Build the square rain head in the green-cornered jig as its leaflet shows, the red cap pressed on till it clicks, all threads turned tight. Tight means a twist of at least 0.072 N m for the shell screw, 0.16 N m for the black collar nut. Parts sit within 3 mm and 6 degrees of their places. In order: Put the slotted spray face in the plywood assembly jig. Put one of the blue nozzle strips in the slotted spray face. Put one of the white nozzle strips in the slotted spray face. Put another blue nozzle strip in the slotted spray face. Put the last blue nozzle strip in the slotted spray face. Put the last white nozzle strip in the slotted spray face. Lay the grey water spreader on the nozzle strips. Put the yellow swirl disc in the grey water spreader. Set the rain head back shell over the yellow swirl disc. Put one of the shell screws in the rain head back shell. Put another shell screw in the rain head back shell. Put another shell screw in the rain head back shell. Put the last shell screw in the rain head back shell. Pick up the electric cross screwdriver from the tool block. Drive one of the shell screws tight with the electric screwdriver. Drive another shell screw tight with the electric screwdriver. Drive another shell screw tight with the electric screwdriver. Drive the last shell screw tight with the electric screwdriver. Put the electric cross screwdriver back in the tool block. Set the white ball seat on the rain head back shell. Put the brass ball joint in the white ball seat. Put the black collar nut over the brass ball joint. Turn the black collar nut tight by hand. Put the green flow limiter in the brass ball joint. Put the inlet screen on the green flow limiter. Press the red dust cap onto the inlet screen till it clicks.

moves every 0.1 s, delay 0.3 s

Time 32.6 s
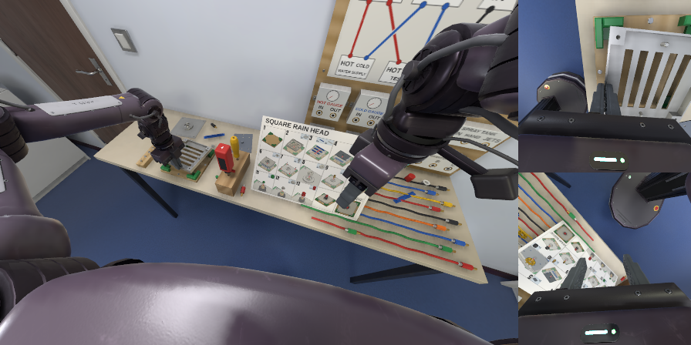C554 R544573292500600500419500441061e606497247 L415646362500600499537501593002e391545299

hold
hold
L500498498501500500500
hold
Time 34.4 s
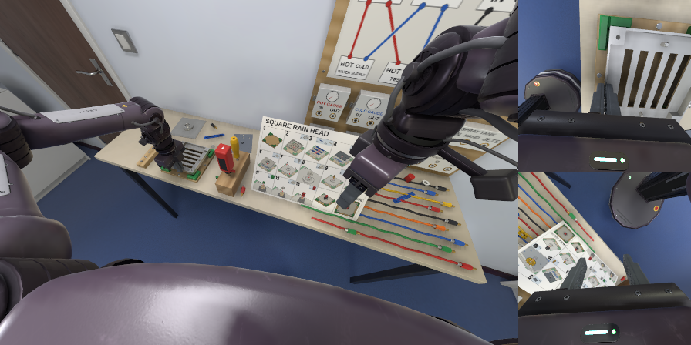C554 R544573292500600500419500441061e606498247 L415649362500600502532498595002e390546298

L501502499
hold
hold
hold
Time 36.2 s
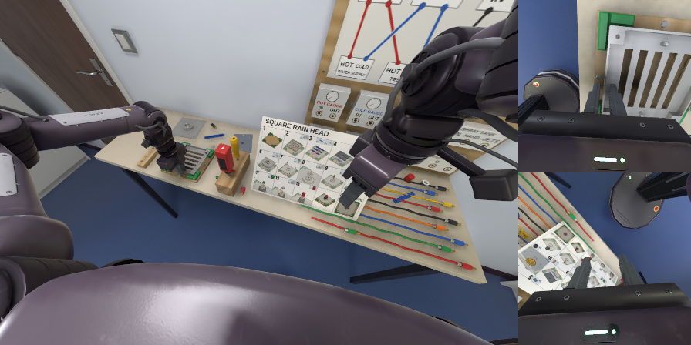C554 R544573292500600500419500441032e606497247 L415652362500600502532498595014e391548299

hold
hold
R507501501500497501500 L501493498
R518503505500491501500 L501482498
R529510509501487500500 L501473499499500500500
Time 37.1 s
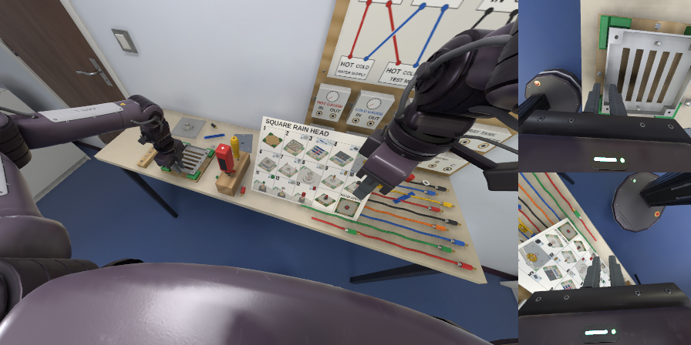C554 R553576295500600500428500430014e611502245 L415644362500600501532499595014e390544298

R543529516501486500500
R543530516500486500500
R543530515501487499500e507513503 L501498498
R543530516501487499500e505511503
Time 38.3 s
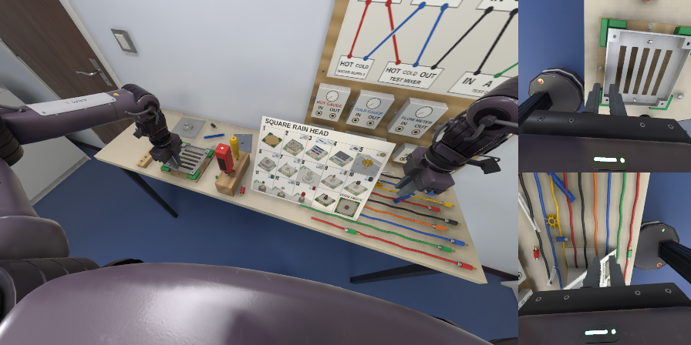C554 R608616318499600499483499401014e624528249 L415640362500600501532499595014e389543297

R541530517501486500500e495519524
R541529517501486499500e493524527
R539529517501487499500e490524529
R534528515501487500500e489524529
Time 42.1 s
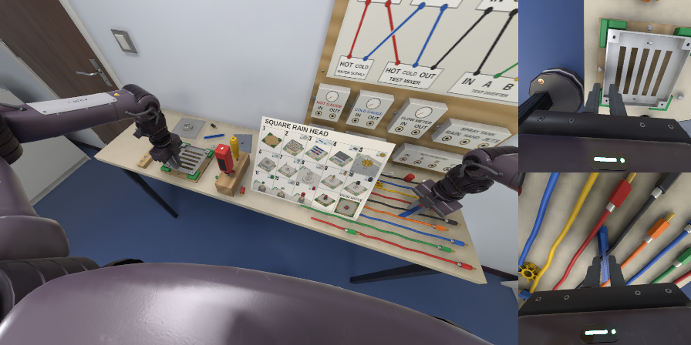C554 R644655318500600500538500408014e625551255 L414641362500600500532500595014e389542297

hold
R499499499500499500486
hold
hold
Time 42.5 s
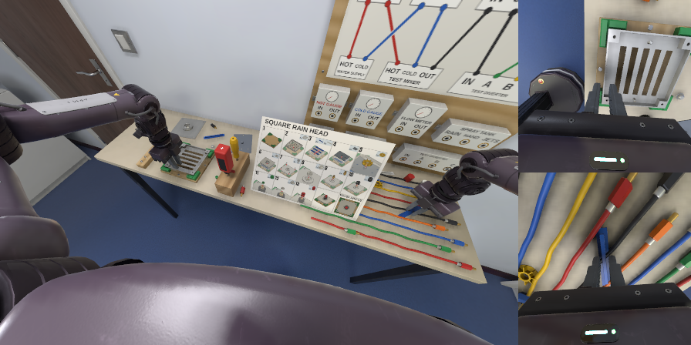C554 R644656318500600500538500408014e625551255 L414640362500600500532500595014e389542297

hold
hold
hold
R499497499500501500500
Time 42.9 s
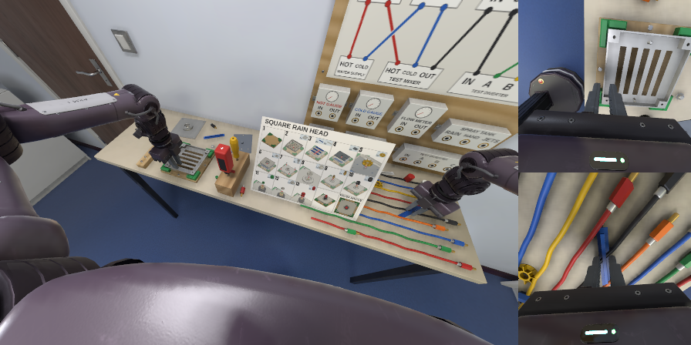C554 R644656318500600500539500408013e625551255 L414640362500600500532500595014e389542297

R496487498500503500500
R490475497501506500500
R477470494500508500500
R464469492500509500500
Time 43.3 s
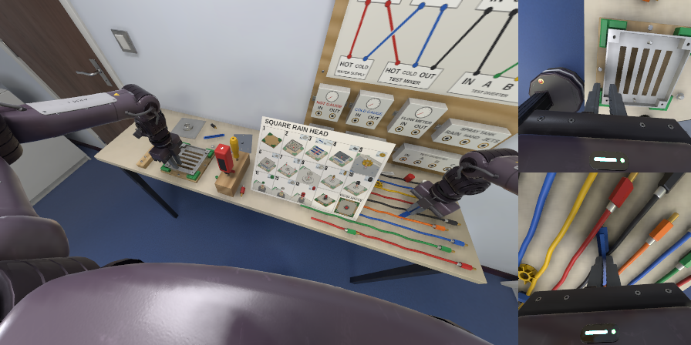C554 R644655318500600500538500408005e625550254 L414640362500600500532500595014e389542297

R457469492500509500500e503491487
R455469492499509500500e502491491
R454470492499510501500e501493495
R454471492499510501500e500493499
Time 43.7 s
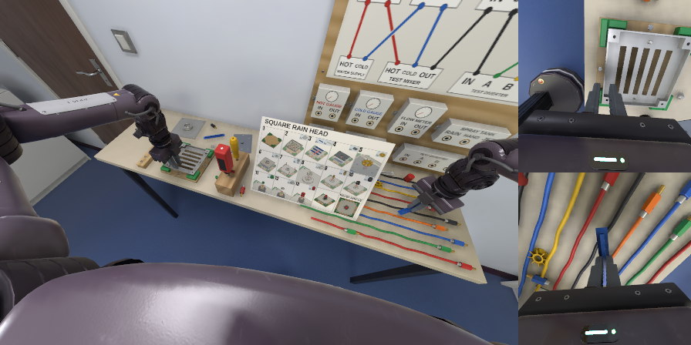C554 R632643316501600501526501404005e628547245 L414640362500600500532500595014e389542297

R454470494499509501500e498489506
R453469497500509500500e495483513
R453469501500510500500e492474518
R454469503499510501500e488468523
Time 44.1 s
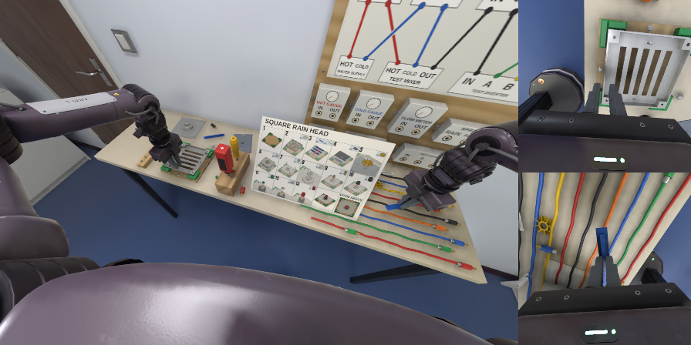C554 R612629313500600500512500401005e628543243 L414640362500600500532500595014e389542297

R455469506499509501500e485467525
R455470509500509501500e481466526
R456470512500510501500e477465527
R457469514500510500500e473465528
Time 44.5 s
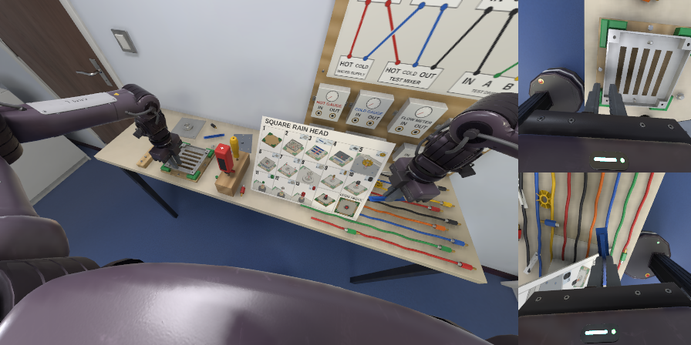C554 R592616314500600500498500400005e624531251 L414640362500600500532500595014e390542297

R457470516500509500500e468465527
R457471518500509501500e467471526
R459473518500510501500e466475524
R462476517500510501500e466478521
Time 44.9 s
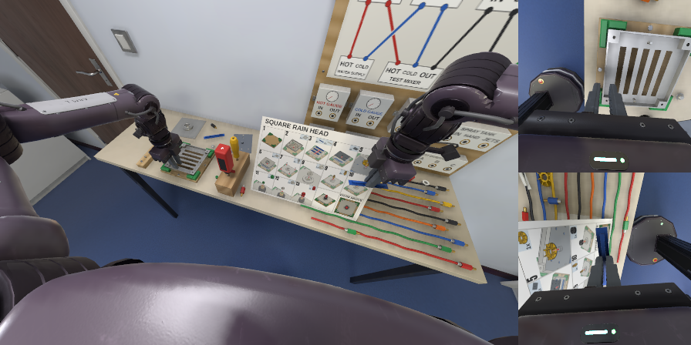C554 R573603320501600500483500401005e613515262 L414640362500600500532500595014e390543297

R468484514500509500500e471487519
R474492511501508500500e478495517
R486497506500505501500
R497499501500502501500
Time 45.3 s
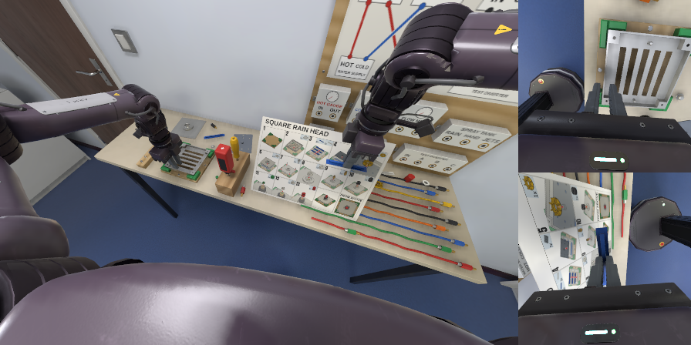C554 R556592328500600500469500405005e599506271 L414641362500600500532500595014e390543297

hold
hold
hold
hold
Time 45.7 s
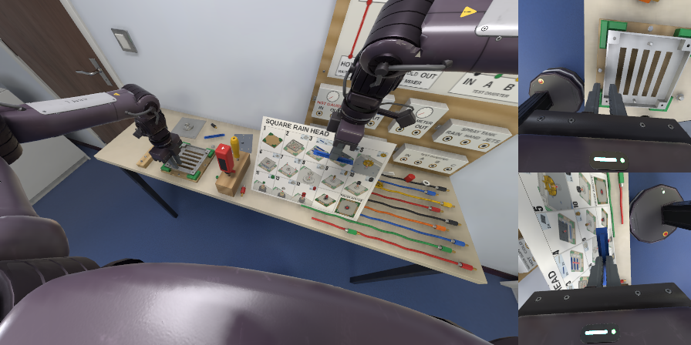C554 R550591331500600500463500407005e597505273 L415640362500600500532500595014e390542297

R501500499
R502500499
hold
hold
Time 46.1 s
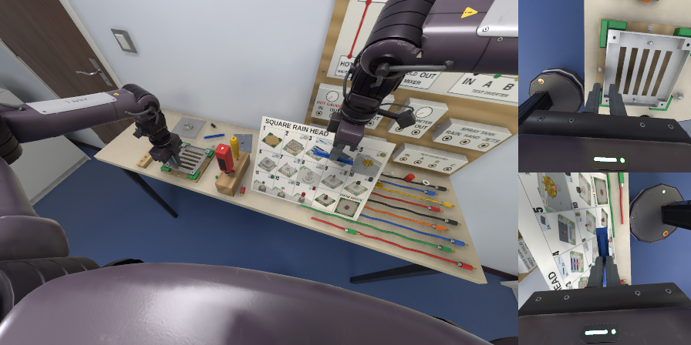C554 R550591331500600500463500407005e596505273 L414640362500600500532500595014e390542297

hold
hold
B501503503
B506511510
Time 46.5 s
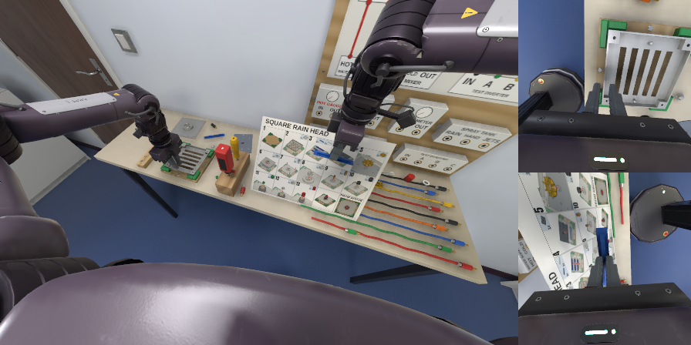C554 R550591331500600500463500407005e596505273 L414640362500600500532500595014e390542297

B513522521
B518533531
R494500503 B523542540
B526549546
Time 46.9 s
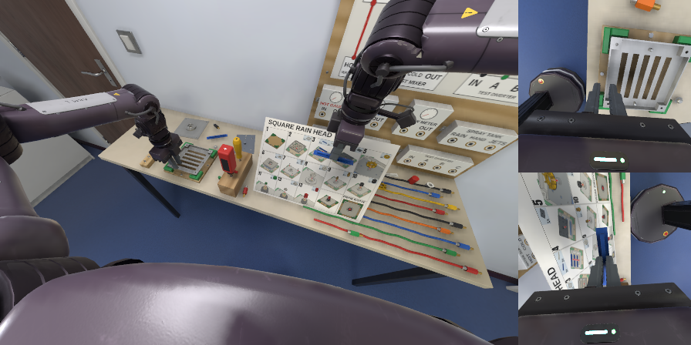C554 R550591332499600500463500407005e594506275 L414639363500600501532499595014e388543299

B528553550
B528555551
B528553550
L501498497 B526549546
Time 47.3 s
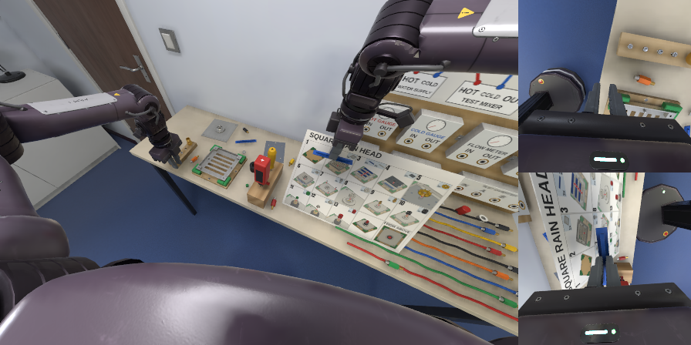C554 R550591331500600500463500407005e596505272 L414641362500600500532500595014e390542296

B522542540
B518534532
B513523523
B506511512
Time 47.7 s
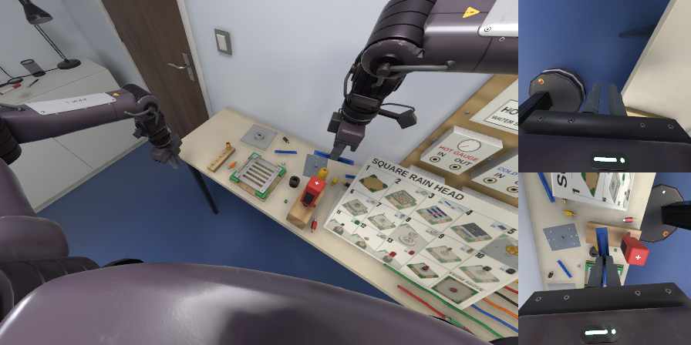C554 R551591330500600500463500407005e598505271 L415641361501600500532500595014e391542296

hold
hold
hold
hold
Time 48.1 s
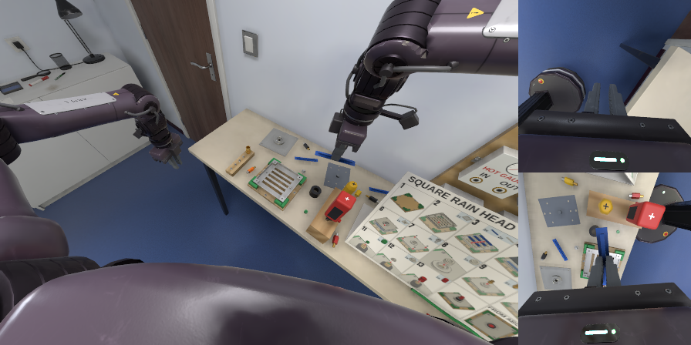C554 R552591330500600500463500407005e599505271 L416641361501600500532500595014e391542296

hold
hold
hold
hold
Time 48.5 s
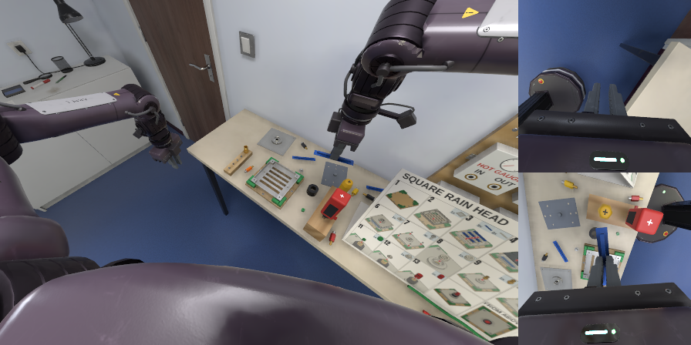C554 R550591331500600500463500407005e596505273 L414640362500600500532500595014e390542297

hold
R500500499
R494504503500502500500
R488510507500504500500
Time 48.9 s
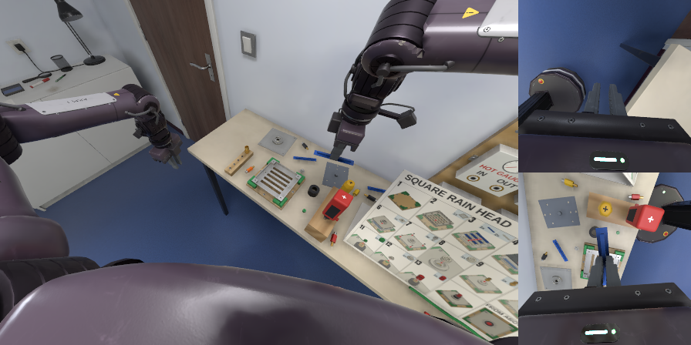C554 R550591331500600500463500407005e597505273 L415640362500600500532500595014e390542297

R483518511500504500500
R480527512500504500500
R478534513501505500500
R477538515501505500500
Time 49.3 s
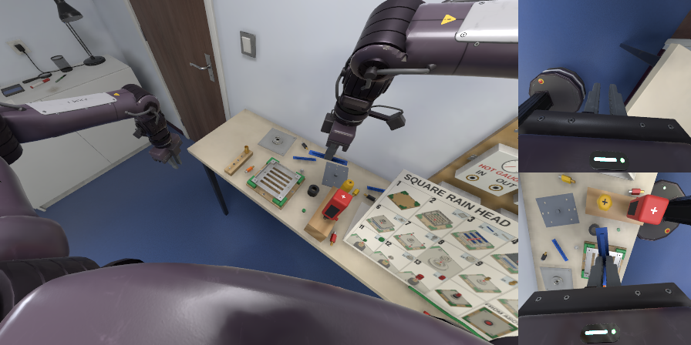C554 R546595334500600499459500409005e593508278 L414641362500600500532500595014e390542297

R475539516501504501500e474521526
R475539515501504501500
R476539514501505500500
R477538514501505500500
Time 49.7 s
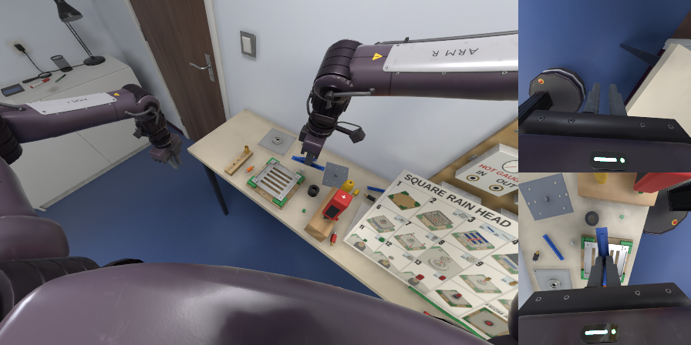C554 R535612341500600499452500412005e583516289 L415640362500600500532500595014e390542297

R479535513501504500500
R482532512501504500500
R484529510500504501500
R487526508500505501500
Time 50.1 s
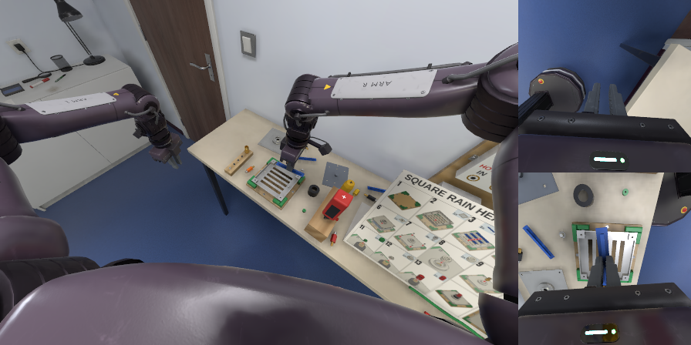C554 R524628348500600500446500416005e572527298 L415640362500600500532500595014e390542297

R491523505501505500500
R495520503501504500500e486514504
R498516501501503500500
R500513499500502500500
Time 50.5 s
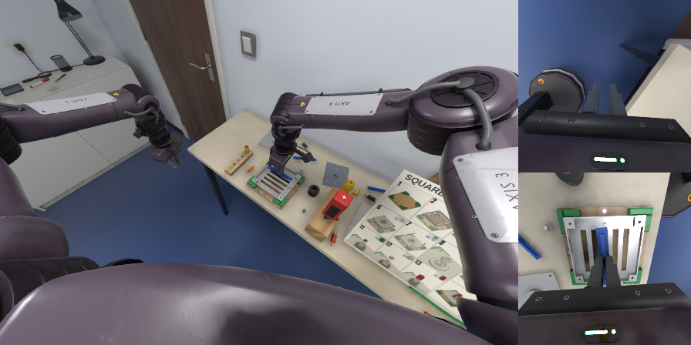C554 R518641352500600500441500420005e564537301 L415640362500600500532500595014e390542297

R501507498
hold
hold
hold
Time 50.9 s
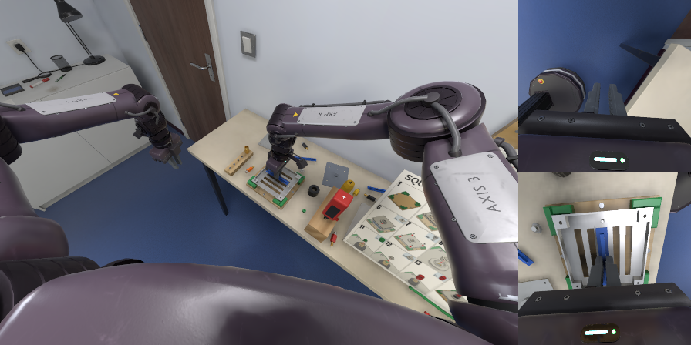C554 R517647352500600500438500422005e562541302 L415641362500600500532500595014e390542297

hold
R500501499500501500500
R499502499501502500500
R500503498
R501503498
R501506498
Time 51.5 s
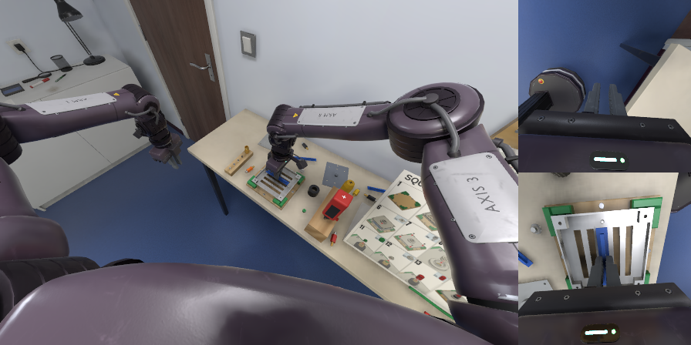C554 R517647352500600500437500422005e562542302 L415641362500600500532500595014e390542297

R501509499
R501509499
R501506499
R501503498500500500500
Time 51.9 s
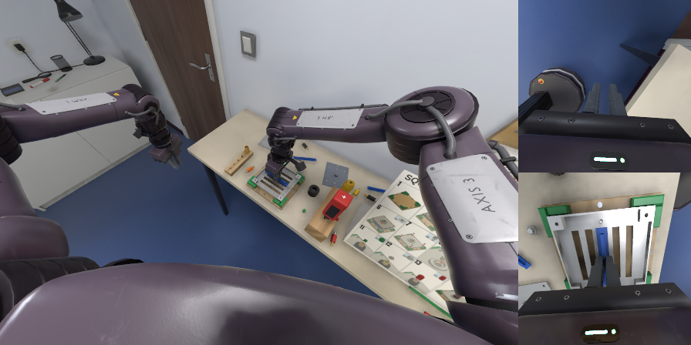C554 R517650352500600501437500423005e561544303 L415640362500600500532500595014e390542297

hold
hold
R501501498500500500510
R501501498500500500509
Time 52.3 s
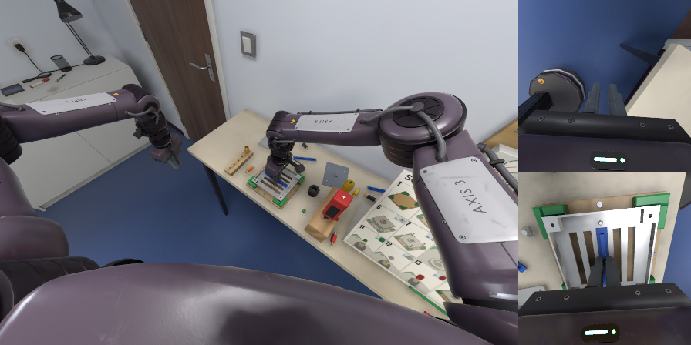C554 R517652352500600500437500423005e561545303 L415641362500600500532500595014e390542297

hold
hold
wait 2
R501495499500498500500
R501487499500494500500
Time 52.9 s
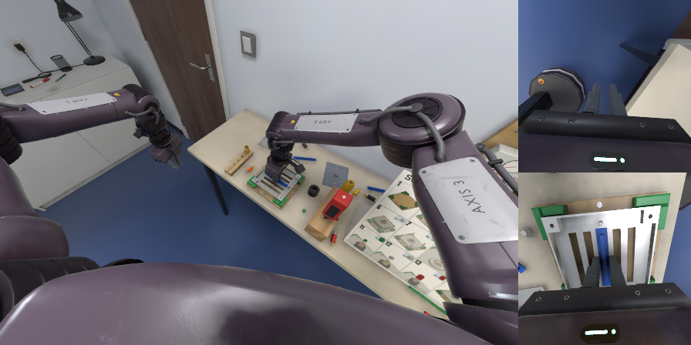C554 R517652352500600500437500423014e561545303 L415641362500600500532500595014e390542297

R503480498500489500500
R507478496500484500500
R511478495500482500500
R513477494500482500500e508478495
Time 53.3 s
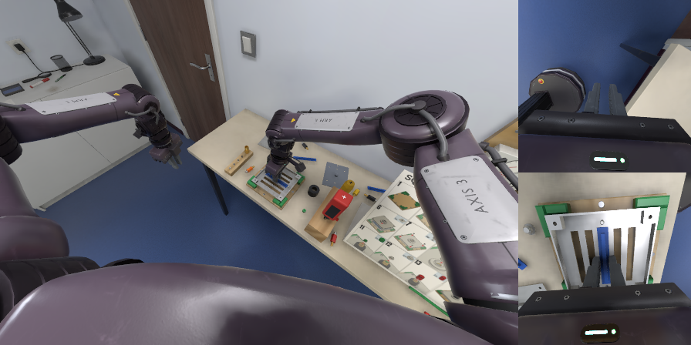C554 R517649352500600500442500419014e561541302 L415641362500600500532500595014e390542297

R514476494500482501500e508477494
R514475495500482500500e510480493
R514475494500482500500e513487494
R514475494500482500500e513487493
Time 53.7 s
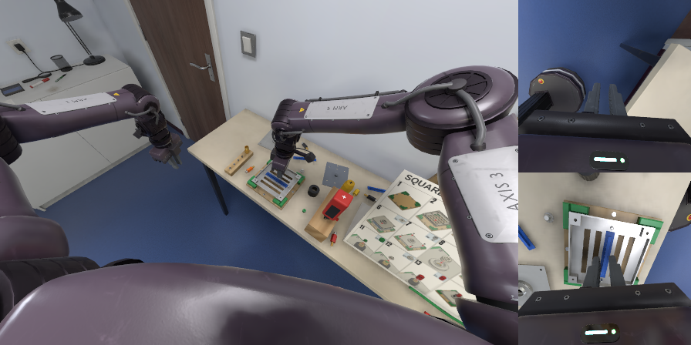C554 R522639351500600500466500406014e567531300 L415640362500600500532500595014e390542297

R516475494500482500500
R515475494500483500500
R515475494500483500500
R515475494499482500500
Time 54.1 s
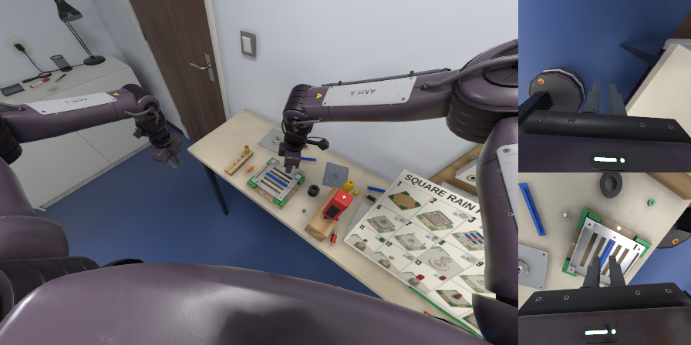C554 R528628349500600501493501400014e573523296 L415640362500600500532500595014e390542297

R515475494499482500500
R515475494500482500500e510489491
R516475493500482500500e511491491
R516476493500482500500e507487489
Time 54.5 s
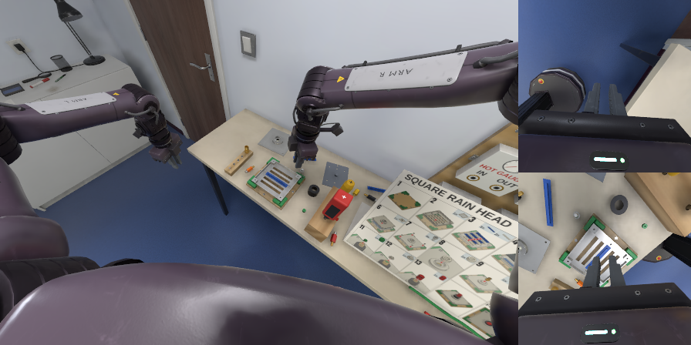C554 R534617347500600500520500402014e578515291 L415640362500600500532500595014e390542297

R515476494500482500500e506488489
R515475494500482500500e508493491
R515476494500482500500
R514478494500482500500
